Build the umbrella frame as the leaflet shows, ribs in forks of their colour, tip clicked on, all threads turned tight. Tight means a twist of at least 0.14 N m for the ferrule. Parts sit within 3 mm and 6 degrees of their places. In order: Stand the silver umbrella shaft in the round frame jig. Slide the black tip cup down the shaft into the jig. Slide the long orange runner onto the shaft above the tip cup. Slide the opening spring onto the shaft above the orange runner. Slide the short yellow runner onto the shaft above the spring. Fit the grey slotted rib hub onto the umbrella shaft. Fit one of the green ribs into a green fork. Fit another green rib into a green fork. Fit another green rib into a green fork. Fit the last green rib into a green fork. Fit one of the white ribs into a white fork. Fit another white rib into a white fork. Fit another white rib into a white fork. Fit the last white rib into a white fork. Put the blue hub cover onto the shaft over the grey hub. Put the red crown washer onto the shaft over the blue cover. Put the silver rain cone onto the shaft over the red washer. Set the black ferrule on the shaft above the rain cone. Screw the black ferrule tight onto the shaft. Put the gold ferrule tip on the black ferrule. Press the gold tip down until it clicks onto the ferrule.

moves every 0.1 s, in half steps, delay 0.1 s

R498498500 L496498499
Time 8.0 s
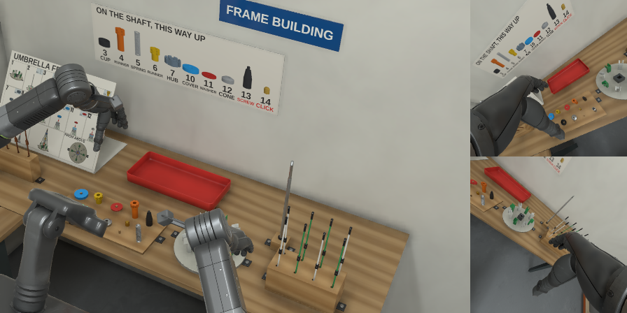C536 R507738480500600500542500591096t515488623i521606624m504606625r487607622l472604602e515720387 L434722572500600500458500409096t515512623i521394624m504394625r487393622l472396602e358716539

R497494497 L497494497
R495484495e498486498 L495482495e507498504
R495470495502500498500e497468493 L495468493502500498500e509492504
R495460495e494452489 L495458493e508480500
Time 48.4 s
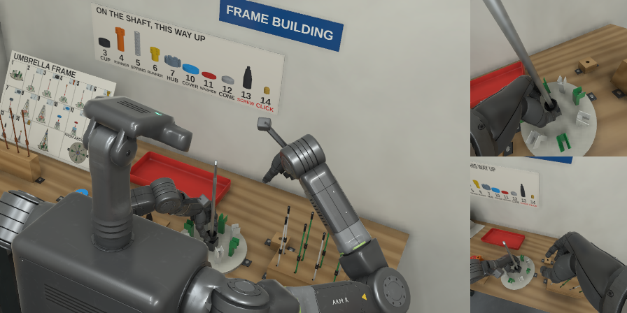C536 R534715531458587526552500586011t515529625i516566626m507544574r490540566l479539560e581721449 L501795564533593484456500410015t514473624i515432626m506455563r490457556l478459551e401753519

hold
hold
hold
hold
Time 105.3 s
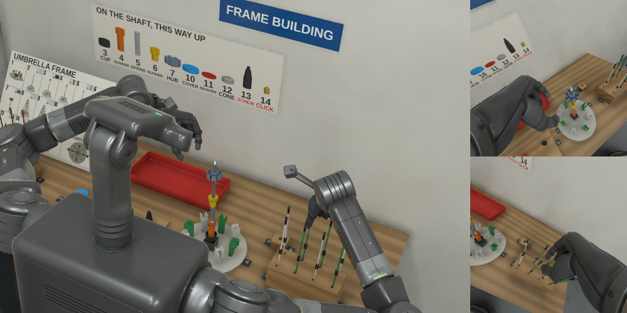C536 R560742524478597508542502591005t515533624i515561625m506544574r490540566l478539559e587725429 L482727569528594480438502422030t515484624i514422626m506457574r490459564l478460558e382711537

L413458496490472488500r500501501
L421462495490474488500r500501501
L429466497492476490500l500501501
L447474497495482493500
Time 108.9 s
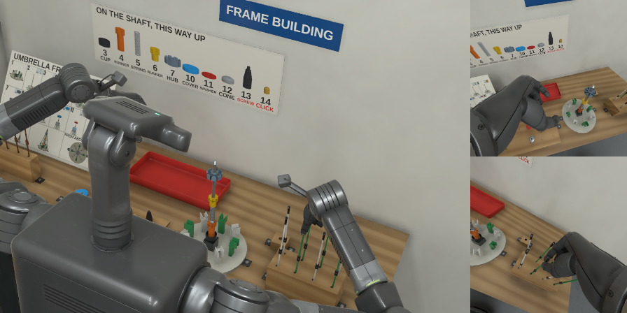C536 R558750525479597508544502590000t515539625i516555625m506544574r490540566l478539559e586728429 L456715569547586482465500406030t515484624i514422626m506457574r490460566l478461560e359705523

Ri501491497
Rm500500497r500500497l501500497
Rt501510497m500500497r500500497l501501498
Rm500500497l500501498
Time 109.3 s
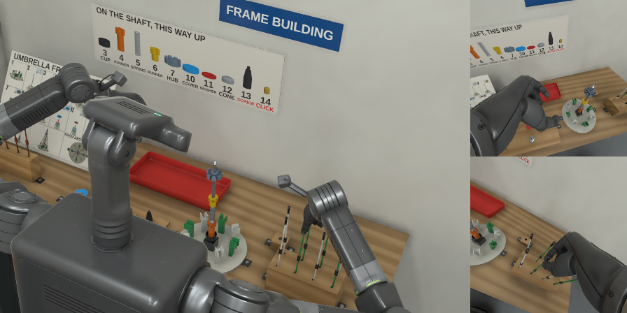C536 R558750525479597508544502590000t515541624i516555625m506544571r490540562l479539556e586728429 L456715569547586482465500406030t515484624i514422626m506457574r490460566l478461560e359705523

Rm500500497r500500497l500500498
R500492498t501510496m500500497l500500498 L508500493500502500500t500494500i501506500
R500480498m500500497r500501497l500501498 L517502487498504498500t500489500i501512500
R500460500 L534508477495510497500t500488500i501513500
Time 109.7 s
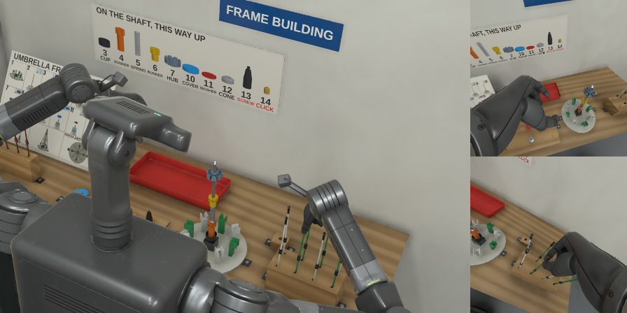C536 R558749525479597508544502590000t515541624i516555625m506544567r490540559l479540553e586728429 L457715568547586482464500407026t515482624i515425626m506457574r490460566l478461560e359705524

R500440500m500500497l500501498 L552514466493514494500t500490500i500506500
R502424498500502500500r499501499 L568518457490518492500t500497500i500505500e534514524
R504414499 L580520452488522489500t500497500
R500414498500500502500e506458528 L585520449488524489500t500498499i500506499m500500499r500500499
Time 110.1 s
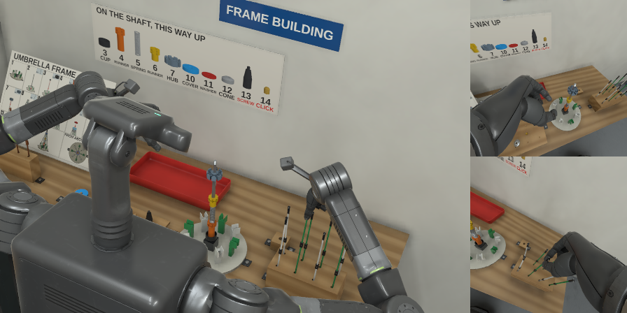C536 R558736525479597509544502590000t515541624i516555625m506544564r490541557l478541551e587724433 L469719560548582471453496412010t515471624i516436626m506457574r490460566l478461560e364708527

R495416497500496502500m500501499r500501499l500501500 L585522447488524489500t500499500i500501500m500499500r500500499
R483430494500490500500 L585522449488522489500t500499500r500499500
R465446492502482500500 L583522448488522489500m500500501r500500501
R449462489502474502500 L585520447488522489500
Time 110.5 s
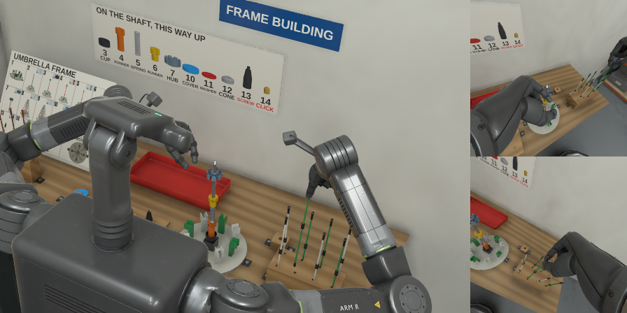C536 R557721525478597508541502591000t515541624i516555625m506545563r490542556l478542551e587716439 L485723550548576457440493420008t515470624i516438626m506456574r490460566l478461560e376714533

R441478487499468504500 L583522446488522491500
R445488488502464502500 L582522450488524489500
R460494487502464502500 L577522457488524489500
R474498488501464504500 L564526469488522489500
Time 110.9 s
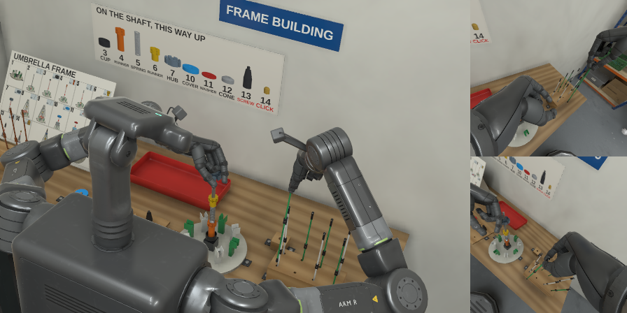C536 R545716522475597503517502599000t515541624i516555625m506545563r490542556l478542551e586715443 L506728538544567440425491435008t515469624i516438626m506456575r490460566l478461560e391722537

R486500491501462504500 L548528488490520490500
R489498494502462502500 L527528500491516492500
R484498499502464502500 L512526501493512494500e518516494
R466496507501464504500 L504520499497506497500
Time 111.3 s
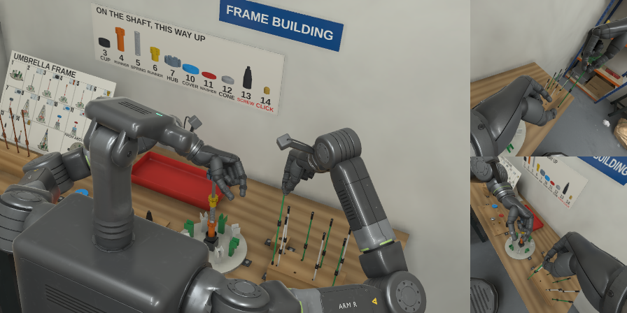C536 R541716520474596496489501599000t515541624i516555625m506545563r490542556l478542551e586716443 L515734535538559429416491447008t515469624i516438626m506456575r490460566l478461560e403729536

R445492519501464504500 L504514493
R431490528500466502500 L502508490
R425492533500472502500
R434494531502478500500
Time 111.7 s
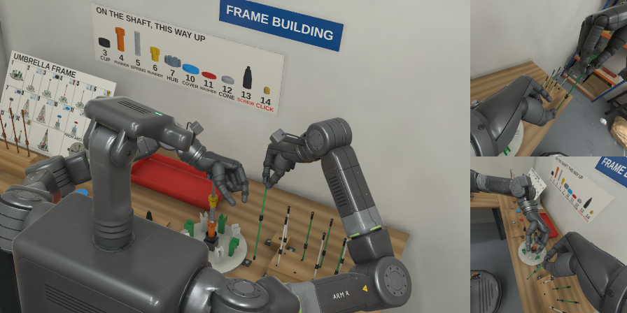C536 R530714525473596489464500593000t515541624i516555625m506545563r490542556l478542551e581717452 L516737534538558428415491448008t515469624i516438626m506456575r490460566l478461560e404730536

R452498522502486500500
R473500513
hold
hold
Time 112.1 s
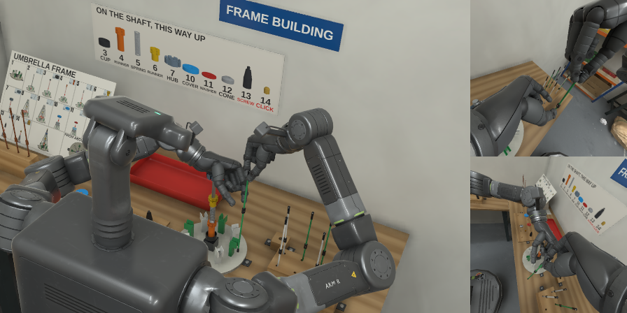C536 R521715529474596487456500590000t515541624i516555625m506545563r490542556l478542551e576716460 L516737534538558428415491448008t515469624i516438626m506456575r490460566l478461560e404730536

hold
L504502493497500497500
L509506486493500494500
L513510478495502493500
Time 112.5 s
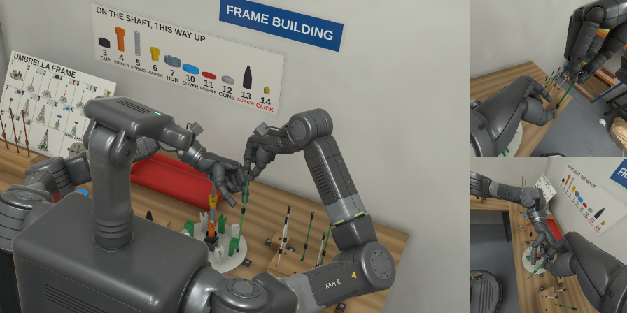C536 R521715529474596487456500590000t515541624i516555625m506545563r490542556l478542551e576716460 L516738533538557427415492448008t515469624i516438626m506456575r490460566l478461560e404731535

R498498498 L511512476497502495500
L508508481
L504504489
L501500494
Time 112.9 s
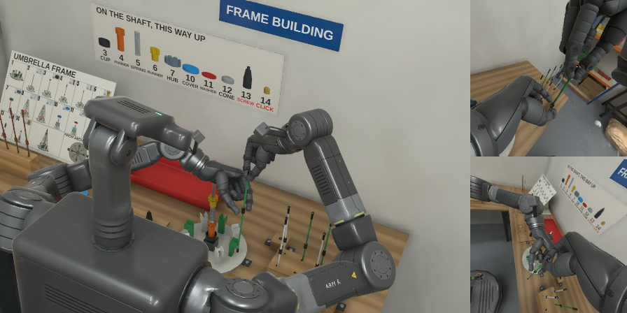C536 R521715529474596488456500590000t515541624i516555625m506545563r490542556l478542551e576716460 L519740529539554425414493449008t515469624i516438626m506456575r490460566l478461560e405734534

hold
hold
Lt499496500i500506500
hold
Lt500496500i501507499
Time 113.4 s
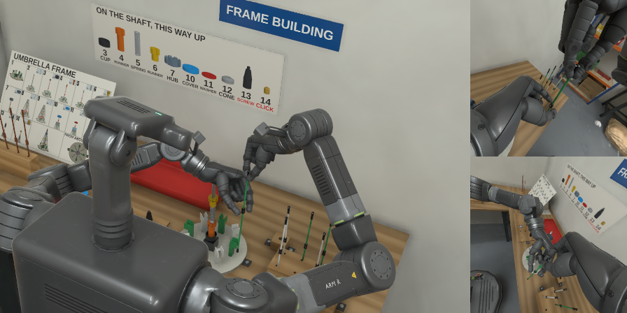C536 R521715529474596487456500590000t515541624i516555625m506545563r490542556l478542551e576716460 L519740529539554425414493449006t515469624i516438626m506456575r490460566l478461560e405734534

Rt501509497i502490496r500501499 Lt500496500i501507499
Lt500496500i501506500
Lt500498499i500502499m500500499r500500499
Lt501494497i501506497m500500497r500500497l501499498
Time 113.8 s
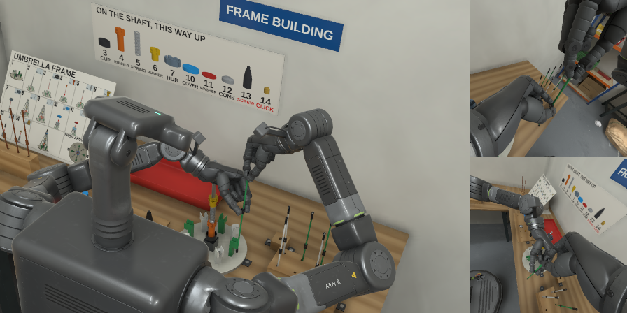C536 R521715529474596487456500590000t515541624i517555625m506545563r490543556l478542551e576716460 L519740529539554425414493449000t515465625i516445626m506457575r490460566l478461560e405734534

Lt501492497i501506497
Lt501492498i501507498m500500497r500500497l501500497
Lm500500497r500500497l500500498
Lm500500497r500500497l500500498
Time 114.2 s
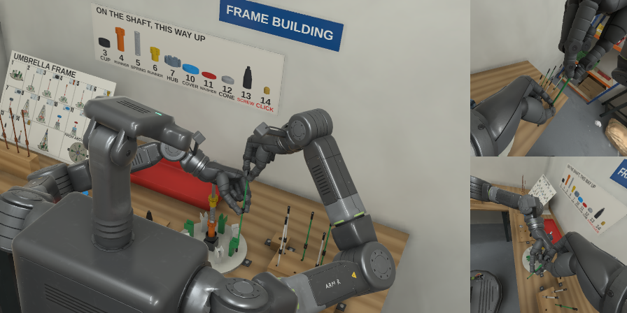C536 R521715529474596488456500590000t515541624i517555625m506545563r490543556l478542551e576716460 L519740529539554425414493449000t515464624i516445625m506456572r490460564l479461557e405734534

Lm500500497r500500497l500500498
hold
Rt500505499i500495499 Lm500500497r500499497l501499498
Rt499500500i500499500
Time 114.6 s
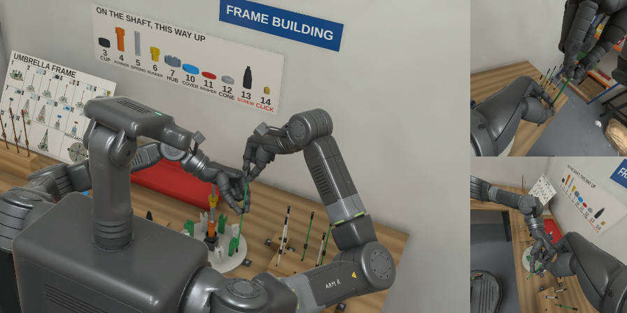C536 R521715529474596487456500590000t515541624i517555625m506545563r490543556l478542551e576716460 L519740529539554425414493449000t515464624i516445626m506456568r490460560l479461555e405734534

Rt500499500i500501500
Rt500498499i500501499 Li501508497m500499498r500499499l500499499
Ri500502499
Rt500497500i500503500
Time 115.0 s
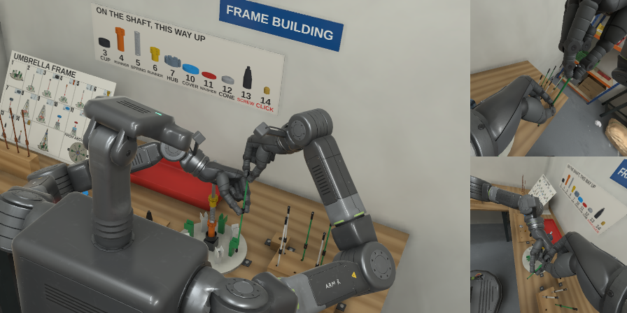C536 R521715529474596487456500590000t515539624i516556625m506545563r490543556l478542551e576716460 L519740529539554425414493449000t515464624i516446626m506456565r490459558l479459553e405734534

Rt500494500i499505500m500499504r500498504l501498502 Lr499499499l500500499
Ri499504501r500499504l500499503
Rm500499507r500498507l501498506
Rl500499504
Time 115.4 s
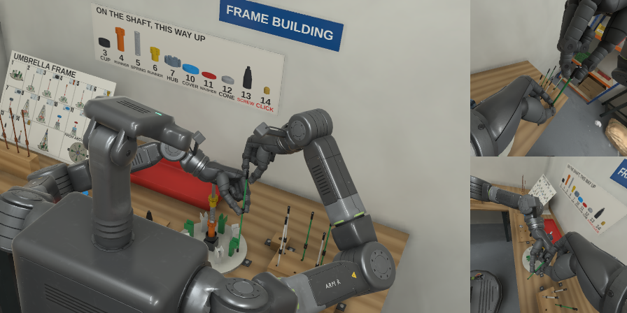C536 R521715529474596487456500590004t515534624i516561625m506544566r490542559l478541553e576716460 L519740529539554425414493449000t515464624i516446625m506455565r490458557l479459552e405734534

Rm500501504r500500503
Rm500500502r500500502l500500502
R498494498m500500502r500500502
R500486500m500500502
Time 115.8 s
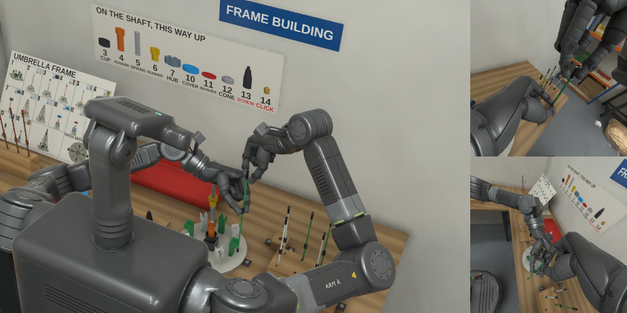C536 R521715529474596487456500590005t515533624i516562626m507544571r490541564l478540558e576716460 L519740529539554425414493449000t515464624i516446625m506455565r490458557l478459552e405734534

R500472502m500500502r500500502l500500501
R502458502
R505446507m500500501 L496500499500498500500
R509436516 L490502500498492502500
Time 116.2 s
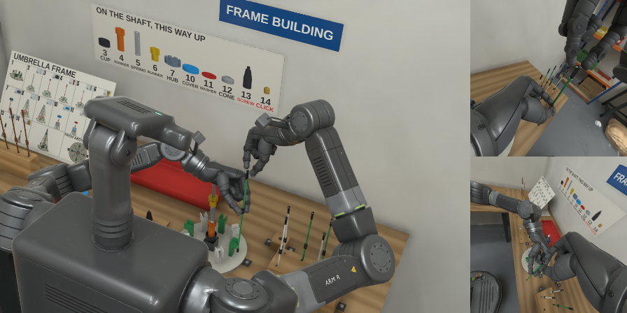C536 R521708530474596487456500590005t515533624i516561626m507544573r490541566l478540559e575713462 L519740529539554426414493449000t515464624i516446625m506455565r490458557l478459552e405734534

R508442518l501499501 L480504500497486503500
R505460513 L467508499497480505500
R499486504 L459512499494474507500
R492512490 L455514501494470509500
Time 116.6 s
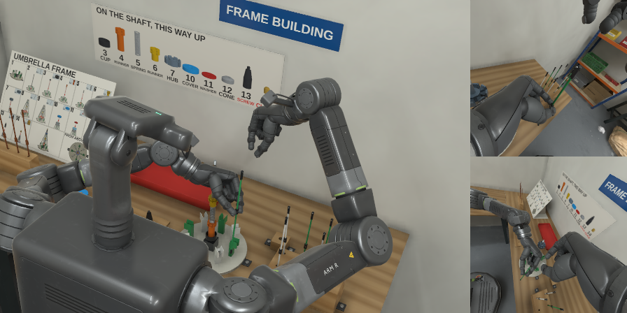C536 R523698534474596487456500590005t515533624i516561626m507544574r490541566l479539560e573705467 L514742529546553429421489440000t515464624i516446625m506455565r490458557l478459552e399734533

R490528479 L454516506494468511500
R492528478 L453520517494468511500
R495518485 L453526531492466509500
L452534543492466509500
